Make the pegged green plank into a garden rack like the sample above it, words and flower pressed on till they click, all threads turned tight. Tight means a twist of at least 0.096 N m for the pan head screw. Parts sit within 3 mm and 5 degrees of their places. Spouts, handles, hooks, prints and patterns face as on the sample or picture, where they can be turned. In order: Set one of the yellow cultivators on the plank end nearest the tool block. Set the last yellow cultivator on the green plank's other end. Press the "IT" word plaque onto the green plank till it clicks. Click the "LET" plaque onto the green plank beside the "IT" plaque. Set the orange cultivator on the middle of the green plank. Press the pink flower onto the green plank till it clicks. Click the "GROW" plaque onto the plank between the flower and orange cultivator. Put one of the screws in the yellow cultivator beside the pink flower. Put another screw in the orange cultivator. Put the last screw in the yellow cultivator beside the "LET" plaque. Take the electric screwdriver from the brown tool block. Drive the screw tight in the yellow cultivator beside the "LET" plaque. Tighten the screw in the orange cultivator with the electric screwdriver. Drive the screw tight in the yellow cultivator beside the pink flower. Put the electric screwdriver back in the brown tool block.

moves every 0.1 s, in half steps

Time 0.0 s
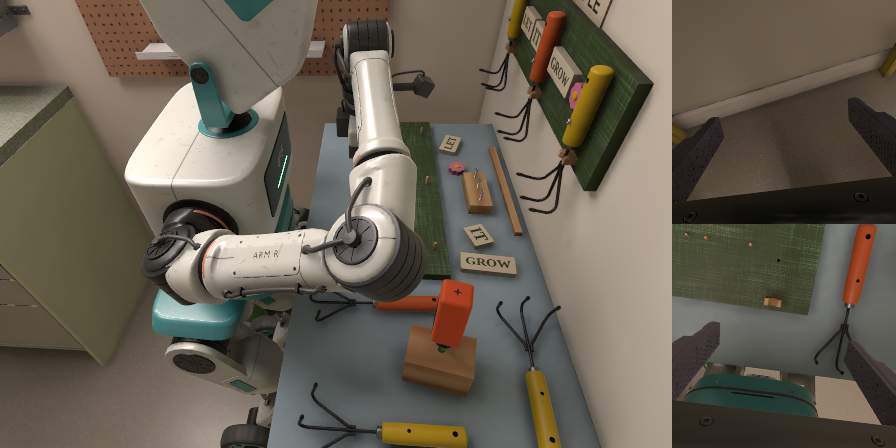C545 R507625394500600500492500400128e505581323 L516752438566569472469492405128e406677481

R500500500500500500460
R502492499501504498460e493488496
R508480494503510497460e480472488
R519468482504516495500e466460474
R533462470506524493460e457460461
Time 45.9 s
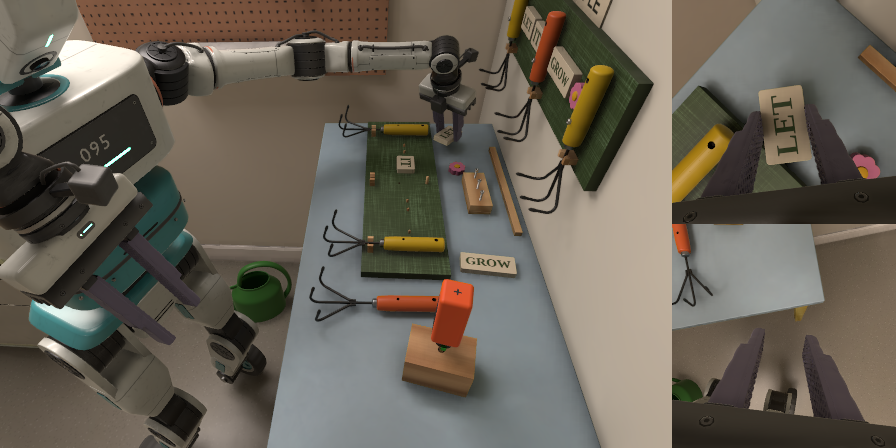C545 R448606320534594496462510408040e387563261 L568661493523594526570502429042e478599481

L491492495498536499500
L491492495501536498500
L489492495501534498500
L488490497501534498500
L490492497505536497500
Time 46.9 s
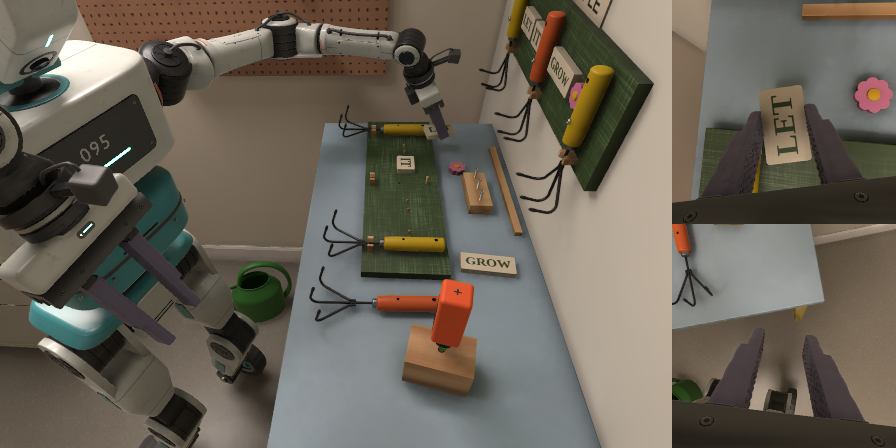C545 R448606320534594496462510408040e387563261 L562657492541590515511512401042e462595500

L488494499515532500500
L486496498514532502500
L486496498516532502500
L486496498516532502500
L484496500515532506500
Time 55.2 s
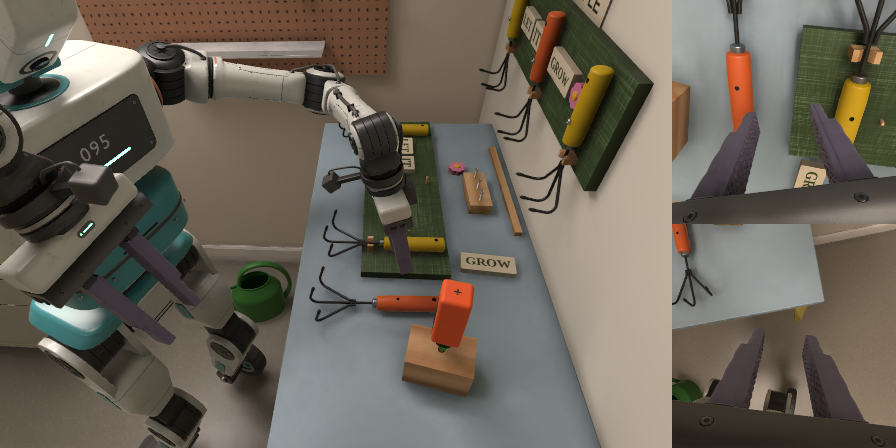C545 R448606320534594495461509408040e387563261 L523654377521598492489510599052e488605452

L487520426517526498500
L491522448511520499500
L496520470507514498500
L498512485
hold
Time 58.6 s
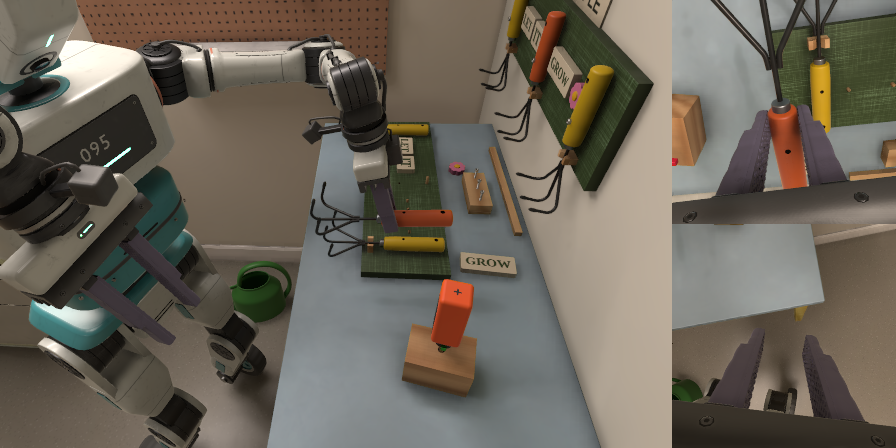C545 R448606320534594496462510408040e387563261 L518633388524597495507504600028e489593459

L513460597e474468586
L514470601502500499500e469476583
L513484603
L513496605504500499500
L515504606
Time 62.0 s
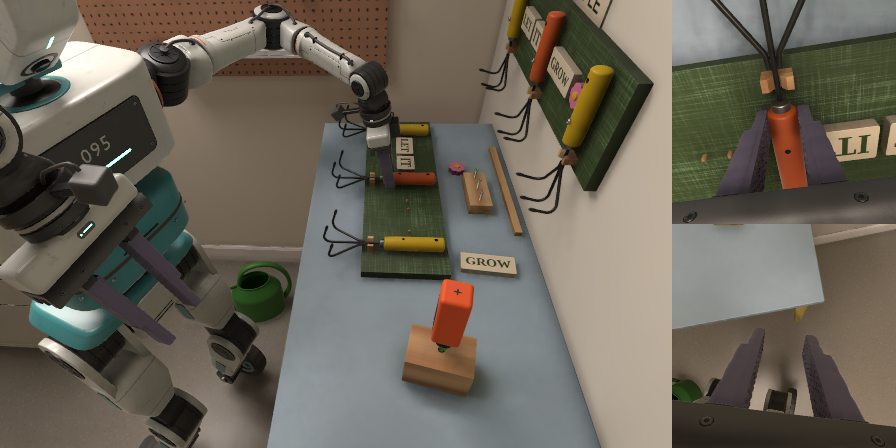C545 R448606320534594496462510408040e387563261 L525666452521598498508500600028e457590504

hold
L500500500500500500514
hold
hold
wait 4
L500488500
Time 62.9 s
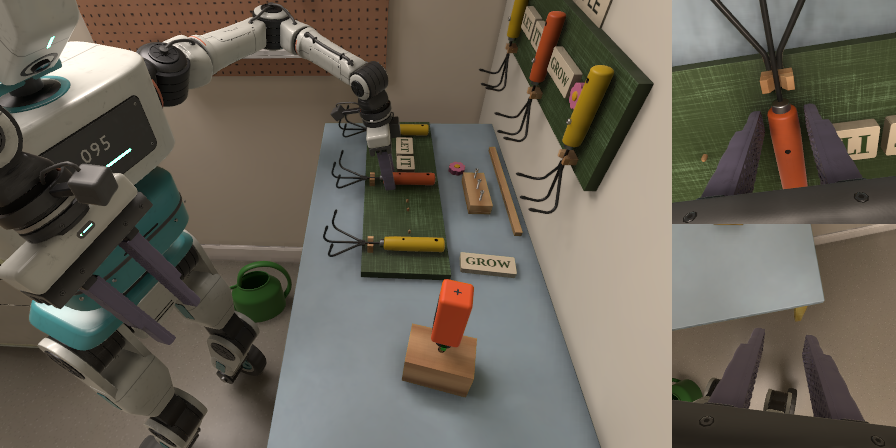C545 R448606320534594496462510408040e387563261 L525666452521598498508500600042e457590504

L500472500
L502448501
L508430502500498500507
L536438512500488500500
L569462521499476502500
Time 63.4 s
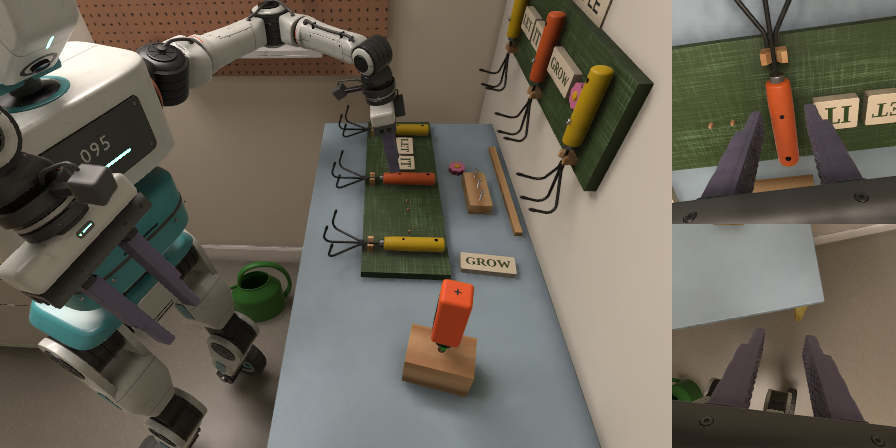C545 R448606320534594496462510408040e387563261 L528652453521598499504500600046e458589503

L588488526499470502500
L592506529500470500500
L592520529501470498500
L590530529502470499500
L584538527502470499500
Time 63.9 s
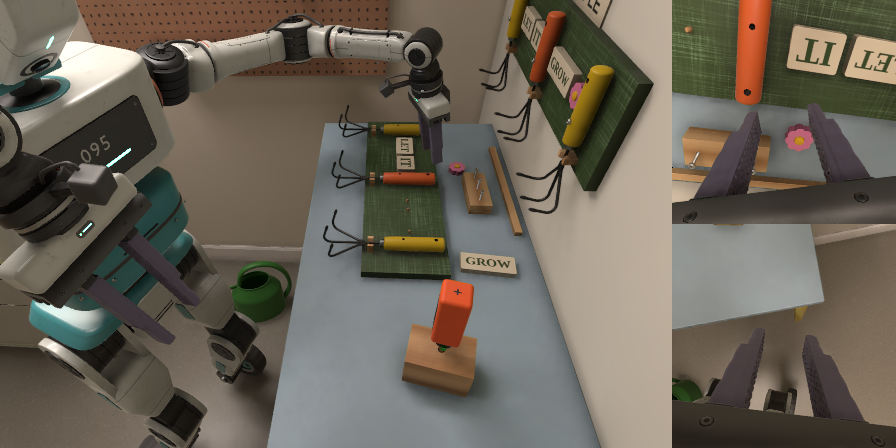C545 R448606320534594495462510408040e387563261 L553654461519598504475501597049e473594490

L576542525503472497500
L559538520502478494500
L540530513501484496500
L521518508502490499500
L508506502
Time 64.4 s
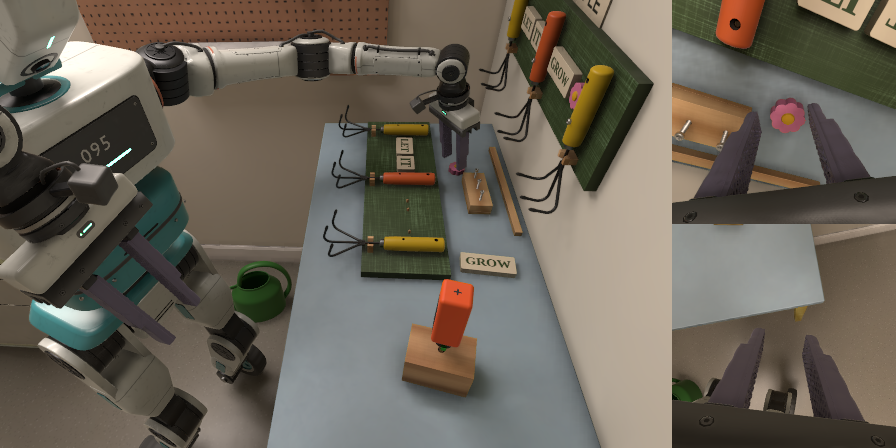C545 R448606320534594495462510408040e387563261 L566663465518598508458500591049e481597477

hold
L501500502501500498500
hold
L509510506
L517522513
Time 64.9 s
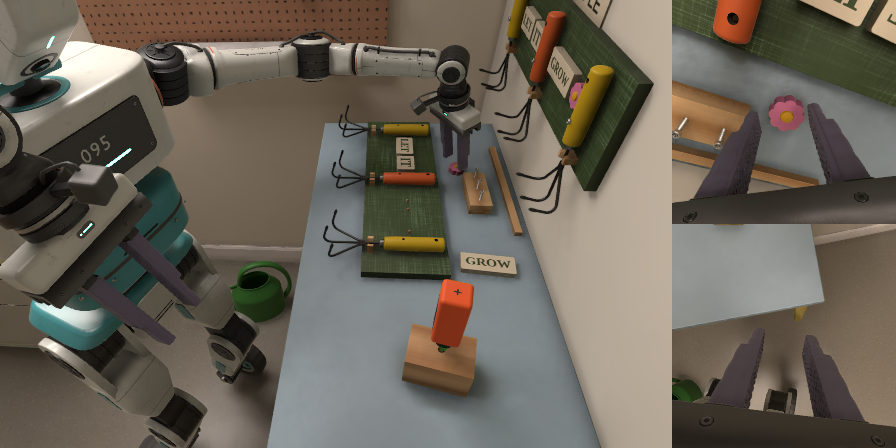C545 R448606320534594496462510408040e387563261 L567663466519598509457500590049e481598476

L516534511
L511536505501500498460
L506526502501500498460
L501512502501500498460
hold
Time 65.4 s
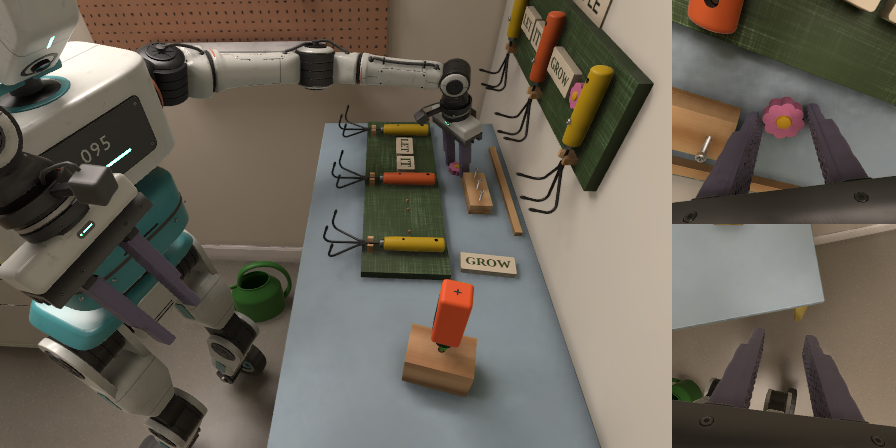C545 R448606320534594496462510408040e387563261 L570671468520598509457500590039e482600473

L500500500500500500490
L500500500499500502490
L500500500500500500490
hold
hold
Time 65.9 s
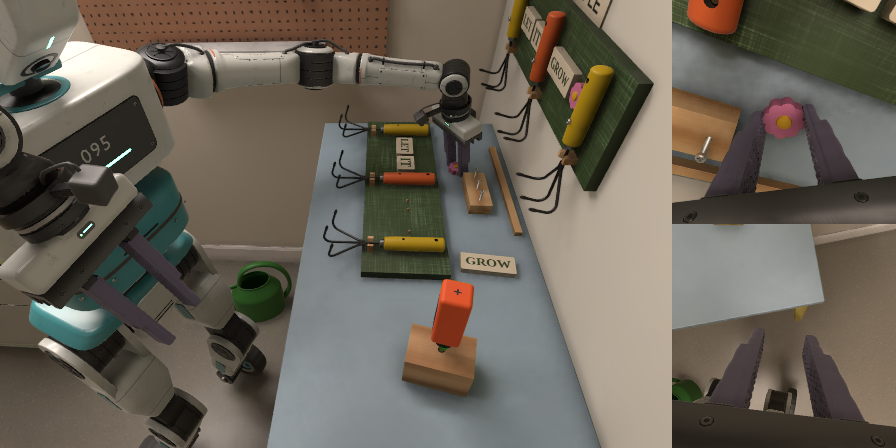C545 R448606320534594496462510408040e387563261 L570671468520598509457500590038e482600473

hold
hold
L499482498500498500500
L497464495498492499500
L490456485496482499500e496478515
L481458472497474497500
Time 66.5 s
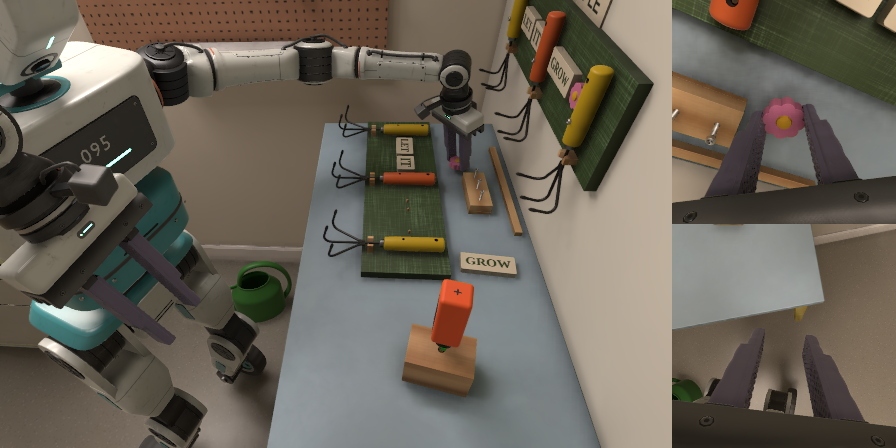C545 R448606320534594496462510408040e387563261 L569664466520598509451502587038e482597475

L475464462495470495500
L473470455491468494500
L471478453489466493500
L470482450490466491500
L469484448490468491500
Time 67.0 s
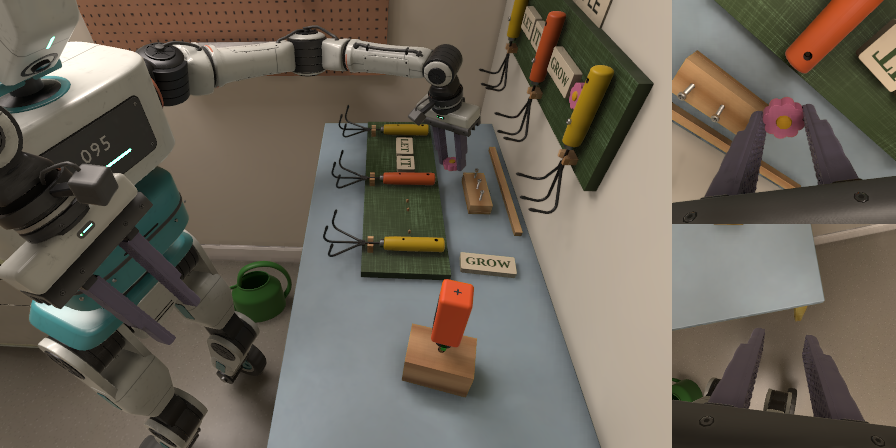C545 R448606320534594496462510408040e387563261 L562656453525596509427512568038e478596482

L468486450488468492500
L467490447486466496500
L467492447488466499500
L467494445489466501500
L465494447491466504500
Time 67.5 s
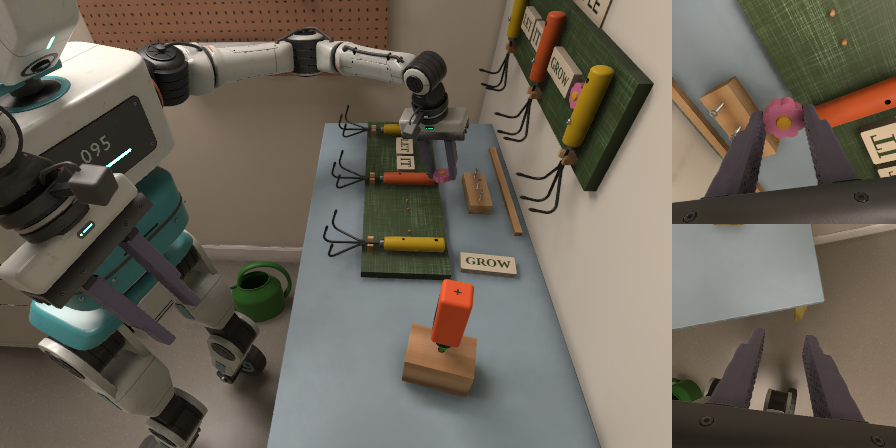C545 R448606320534594496462510408040e387563261 L552653439526596507411522539038e478597482

L464496449492466506500
L464498449494466509500
L464500451496468514500e521498462
L463500453500468515500
L465500455505468514500
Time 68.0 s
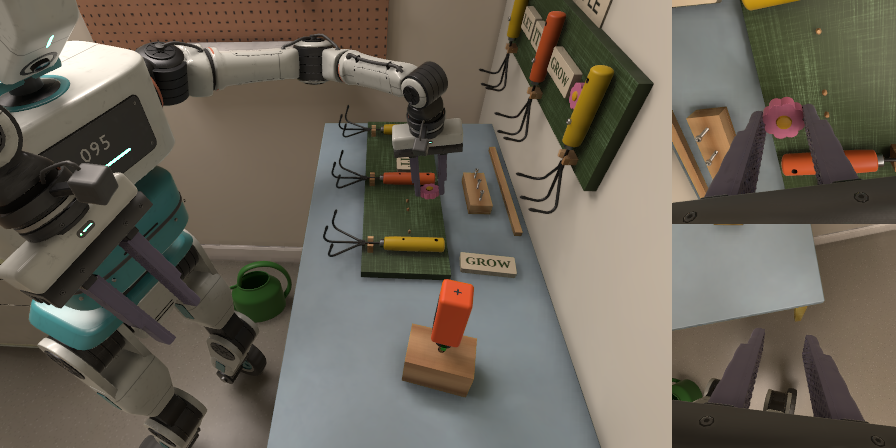C545 R448606320534594495462510408040e387563261 L542653425515598510401514508038e483598473

L465504455506468514500
L466506456506468514500
L466508458508470515500e517496446
L467514460509470513500e513490454
L472520465508472508500e511490459
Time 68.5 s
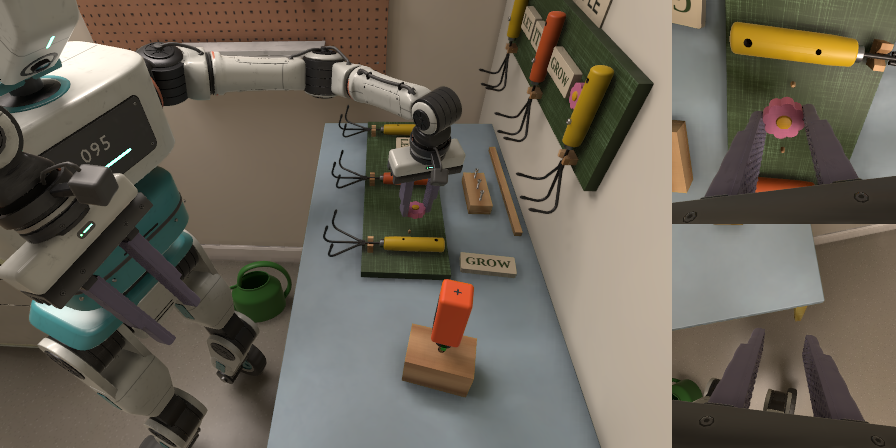C545 R448606320534594495461510408040e387563261 L533655413497598519402501478038e488598458

L483530479503482503500e506498479
L494536492e501504496
L499524498500498500500
L500508500
hold
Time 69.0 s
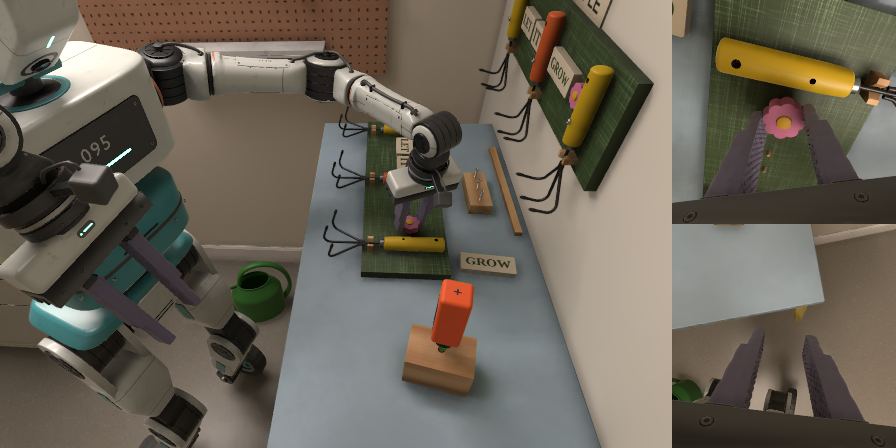C545 R448606320534594496462510408040e387563261 L531661409494598521405500469038e489598455

hold
L502504501
L504512501499502502500
L504518501
L502518501500500500500
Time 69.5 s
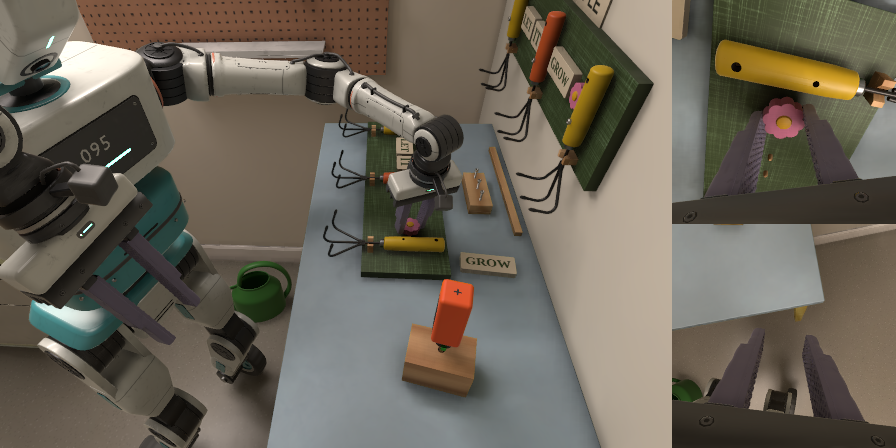C545 R448606320534594496462510408040e387563261 L531664410493598520405499470038e489599454

L500518500
L500518500
L500512500
hold
hold
L499518502
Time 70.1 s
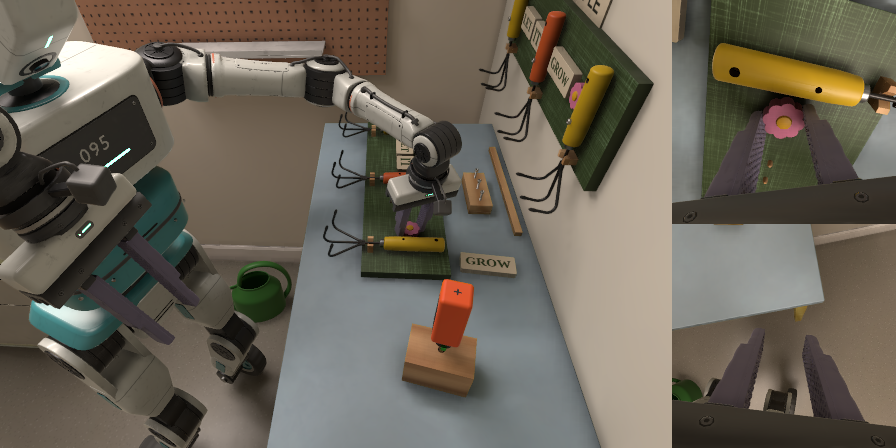C545 R448606320534594496462510408040e387563261 L531666410494598521405500470038e489600454

L499524502
L499530502
L499534502
hold
hold
L504504499
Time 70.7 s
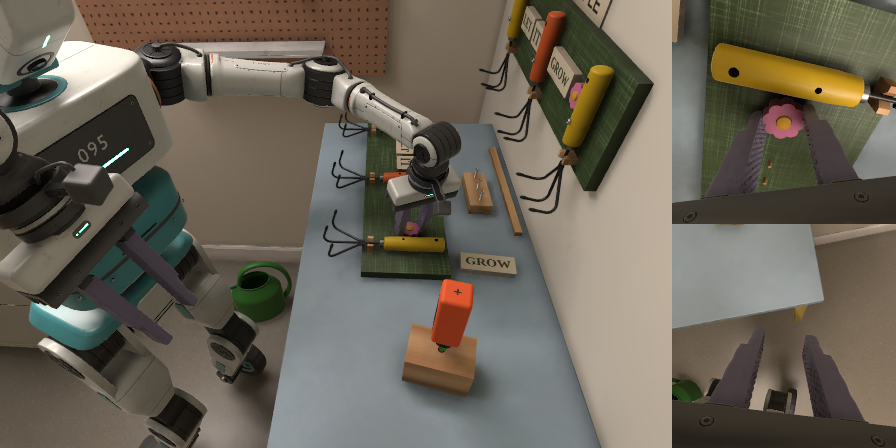C545 R447606320534594496462510408040e387563261 L531666410494598521405500470038e488600454

hold
hold
L502504501
L500500500500500500500
hold
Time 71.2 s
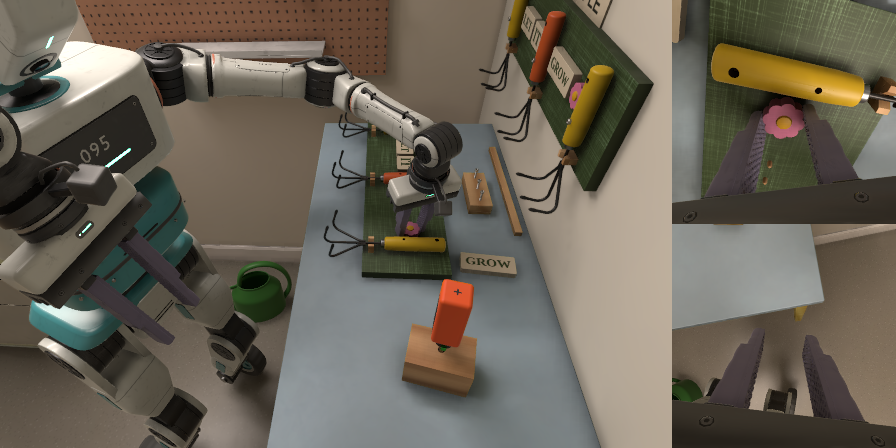C545 R448606320534594496462510408040e387563261 L531666410493598521405500470038e489600454

hold
hold
L500500500500500500510
hold
hold
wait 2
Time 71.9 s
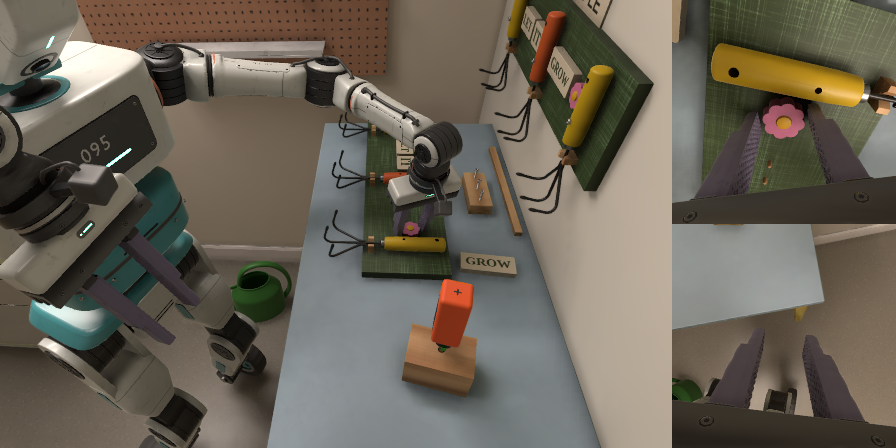C545 R448606320534594496462510408040e387563261 L531666410493598521405500470048e489600454

hold
L499496502
L498470501
L498434499500500500516
L505422495497494495500
L517434490494486486500
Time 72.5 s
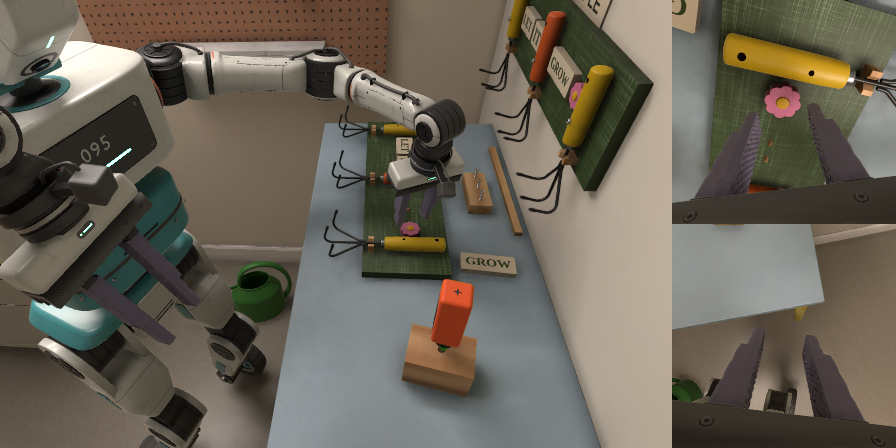C545 R448606320534594496462510408040e387563261 L532654409495598520405501468048e489596455

L526454486489480480500
L532470480487476478500
L537482477487476478500
L540488474485476477500
L542492476483476479500
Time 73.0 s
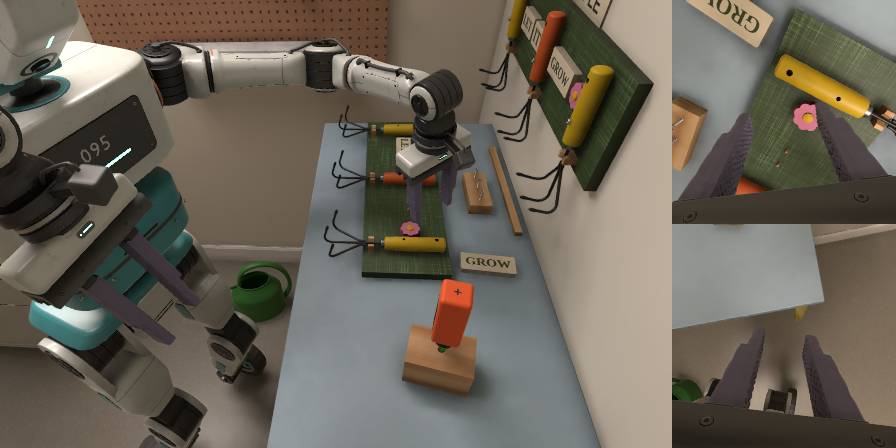C545 R448606320534594496462510408040e387563261 L541646404512599509416515447064e489594457

L544496475482476481500
L545500473484474483500
L545504471483472485500
L547508471485470486500e502502484
L547514471487470488500
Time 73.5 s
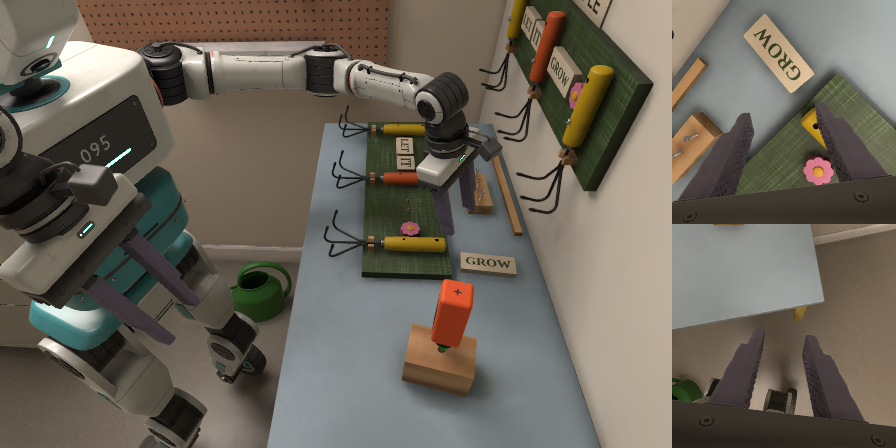C545 R448606320534594496462510408040e387563261 L554646397527596499436517425064e489595454

L547520471486470492500
L545526473486468492500
L542530476486468492500
L539536479484468491500
L532540482484470491500
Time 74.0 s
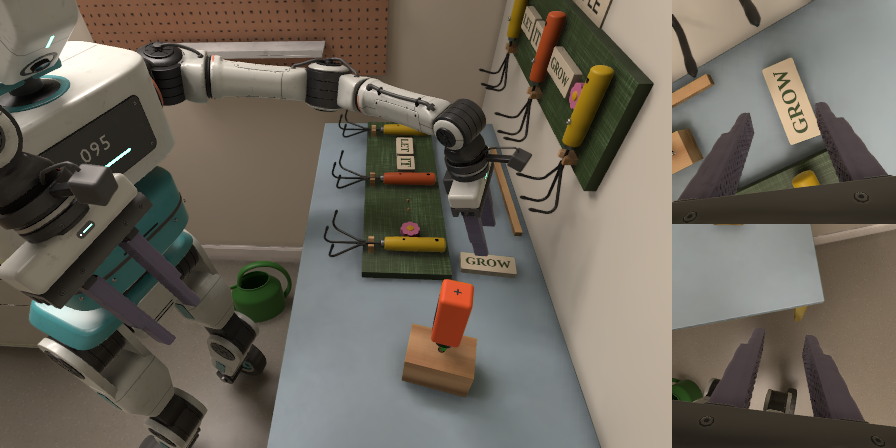C545 R448606320534594495462510408040e387563261 L566654390535594496464509407064e490599445

L523542484484472491500
L515536490486478492500
L509526496489486493500
L504514499495492496500
L502504499
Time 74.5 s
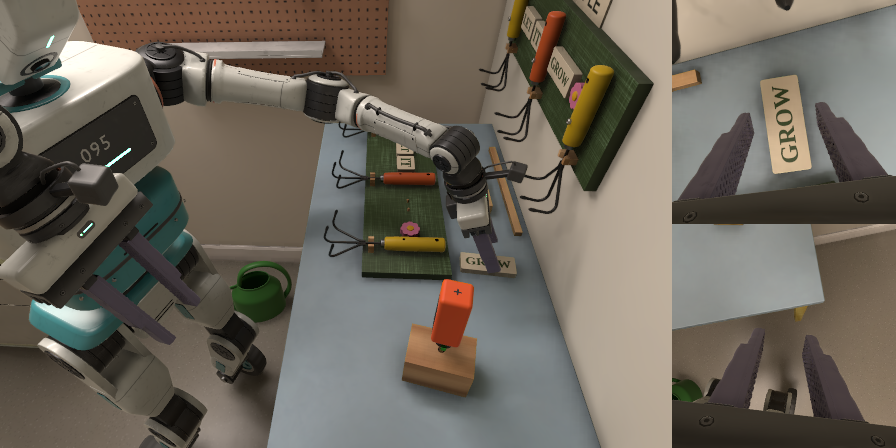C545 R448606320534594496462510408040e387563261 L570662387541591492482500402064e489604445

hold
hold
L500502500498500499500
L499514502
L501528502500498500500
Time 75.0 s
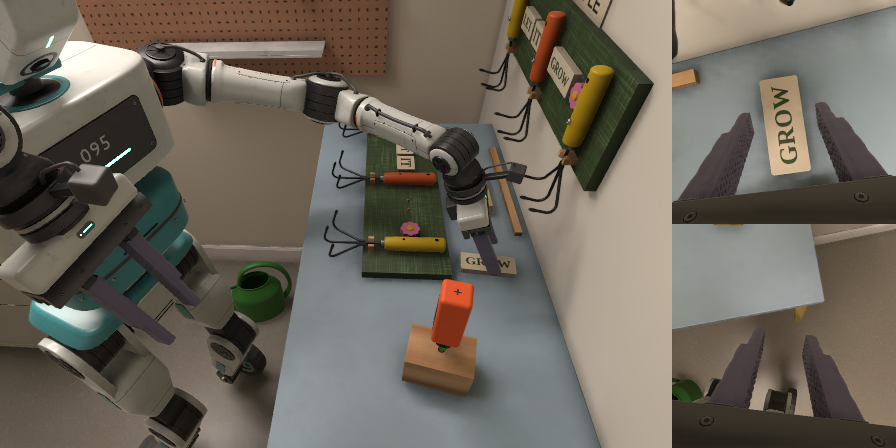C545 R448606320534594496462510408040e387563261 L570664387541591492482499402064e488605445

L501534502
L500530500501500498460
L500520500501500498460
L500508500500500500460
hold
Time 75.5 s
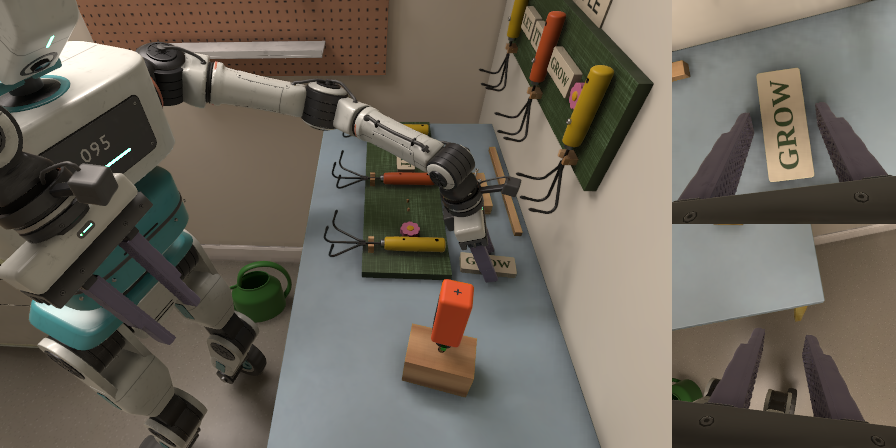C545 R448606320534594496462510408040e387563261 L570670388542590493483500401061e488608445

L500500500500500500460
L500500500500500500460
L500500500500500500490
L500500500500500500490
L500500500500500500490
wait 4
L498482499500504500500
L498464501501508502500e503480511
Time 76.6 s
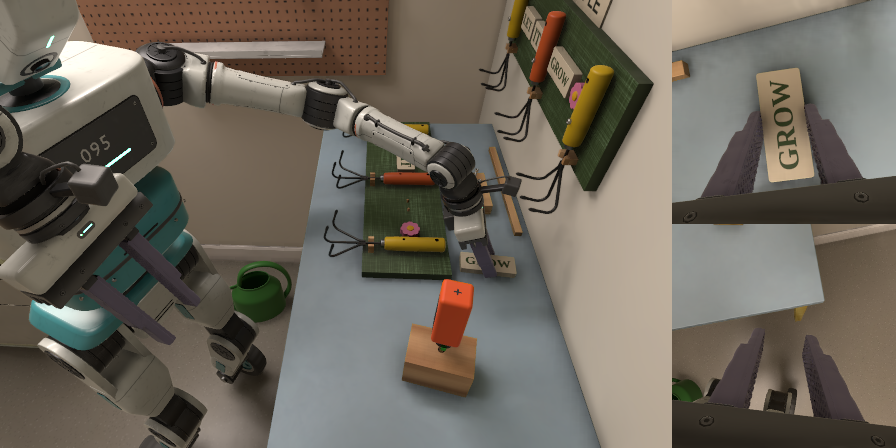C545 R448606320534594496462510408040e387563261 L570669387542590492482500402042e488608445

L491454510503518505500e507472519
L483454516504528507500
L479458523504534507500
L476464529504536507500
L470470533504536507500
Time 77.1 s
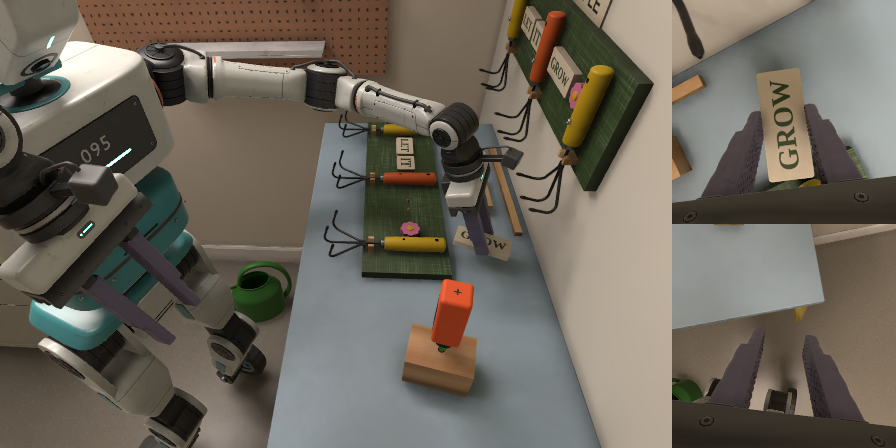C545 R448606320534594496462510408040e387563261 L565657392534593485456501410042e488602454

L467474537502536507500
L464480540503536505500
L464486542503536505500
L464488542501536504500
L464490542499536504500
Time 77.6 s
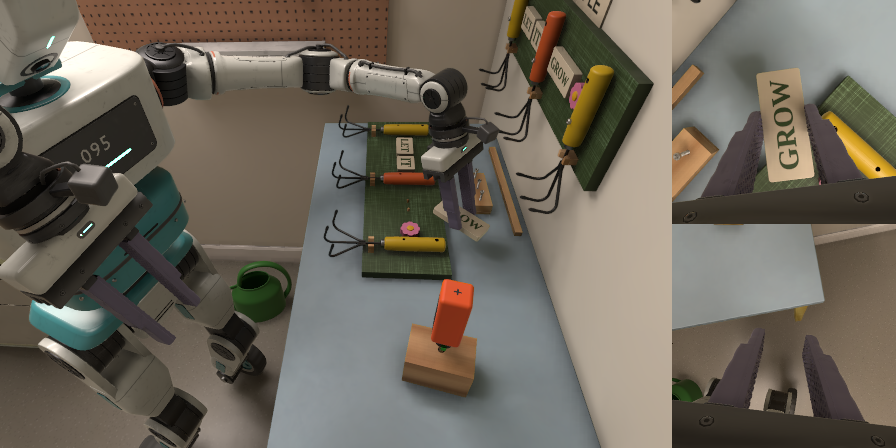C545 R448606320534594496462510408040e387563261 L556651403523595477428501431042e485600468

L464496542499536504500
L464498542499536504500
L464500542498536501500
L463504544496536501500
L463506544496536501500
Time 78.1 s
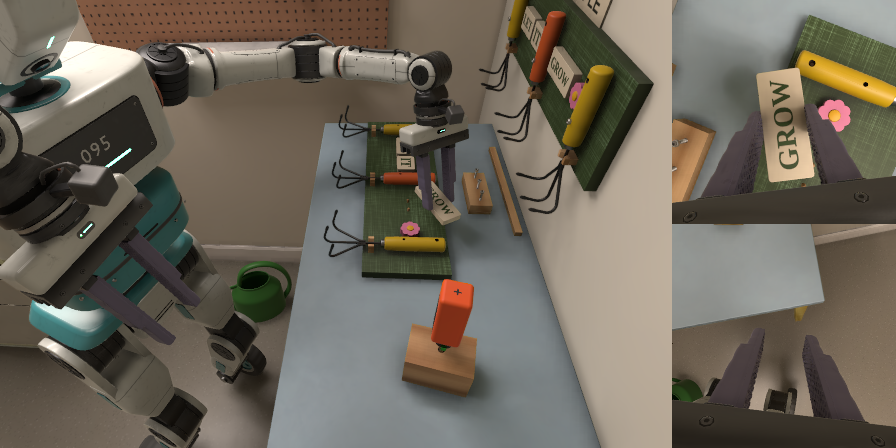C545 R448606320534594496462510408040e387563261 L545651415512594469408498460042e478600481

L464510542496536501500
L466516541494536500500
L469520539492536498500e474492536
L470526533492534498500
L474528528492532498500
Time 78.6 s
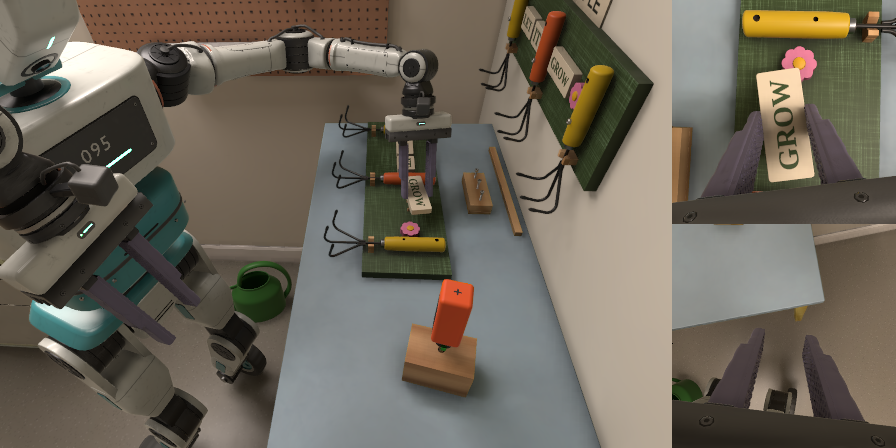C545 R448606320534594496462510408040e387563261 L536656426501592461400498493042e471599491

L483528518494526498500
L491522510496516499500
L497512503498508499500
hold
L500500500
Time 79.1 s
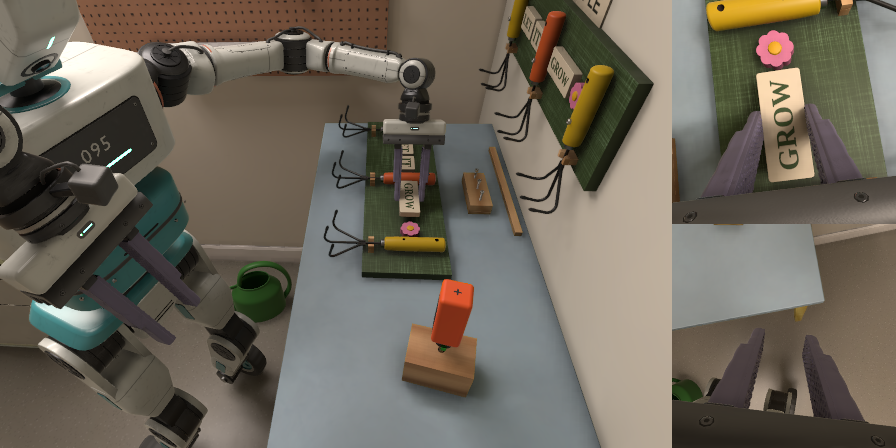C545 R448606320534594496462510408040e387563261 L533661429496590458400499507042e469600492

hold
hold
L500504500
L500508500502500501500
L500514500
L500520500
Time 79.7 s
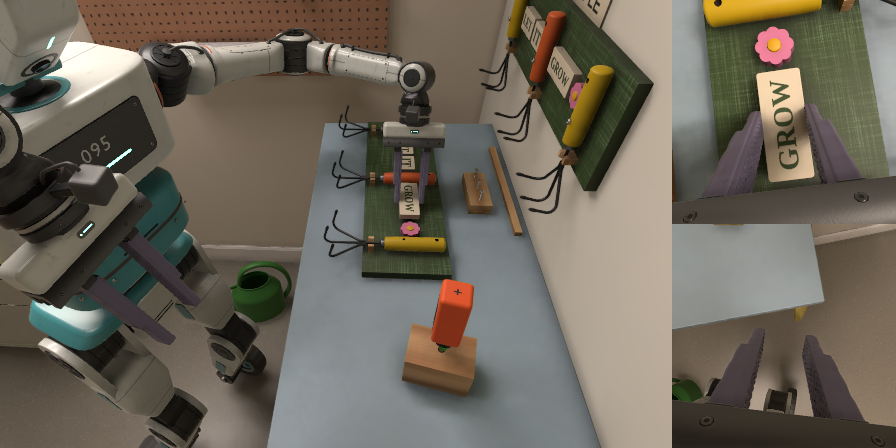C545 R448606320534594496462510408040e387563261 L533663429496591458400499507042e469600492

L498522499
L498520499
hold
L498510499
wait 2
L498516499
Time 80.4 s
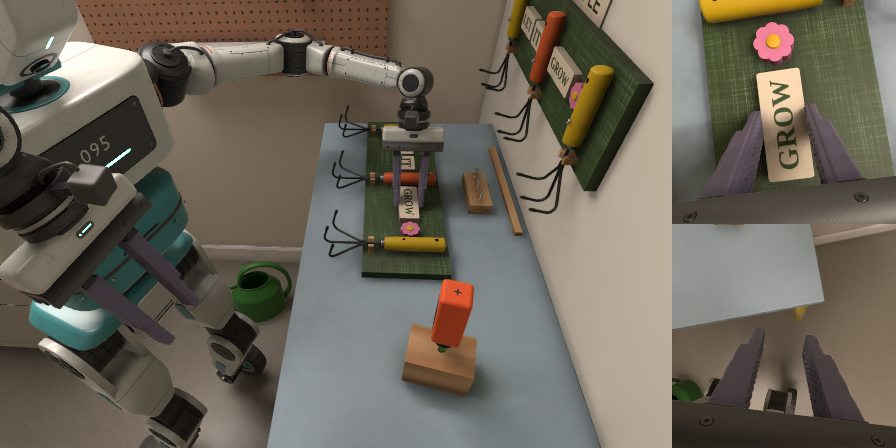C545 R448606320534594496462510408040e387563261 L533665429496591458400499507042e469601492

L498522499
L498526499
L498530499
L498532499
hold
hold
